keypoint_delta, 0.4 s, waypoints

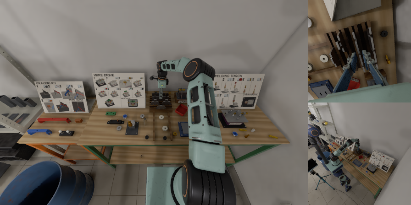R 59 641 671, 0 100 1, -1 -1 100, 22. Base. Camera 730, 0 74 68, 100 0 0

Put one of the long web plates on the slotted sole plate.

R500520500500501500500500500 B500500500
